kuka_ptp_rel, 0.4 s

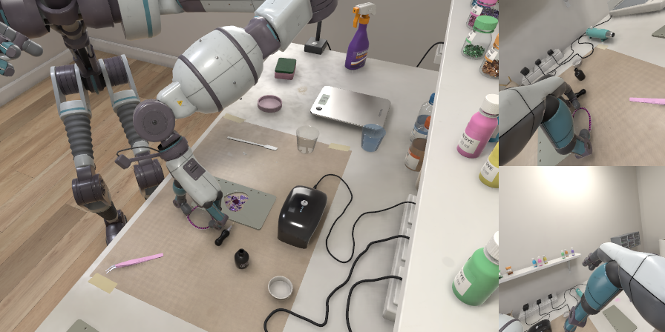R joints 98 35 -22 139 -127 85 -96, 614 -26 440, 29 76 -58, 92 -7 38, 119, tips 21 -14 152, 30 130 154, 6 130 155. L joints -37 134 58 127 56 -86 124, 662 192 9, -3 -2 -100, -79 -61 3, 33, tips 23 -21 139, 24 -94 139, 9 -55 81. Torso joints 276. Camera 1212 105 700, -67 25 -69, 35 94 0

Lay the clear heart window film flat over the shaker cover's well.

L: PTP_REL {A1 1.51, A2 -1.58, A3 -0.16, A4 0.90, A5 0.11, A6 0.94, A7 -2.79}
L: GRIP(17.6)
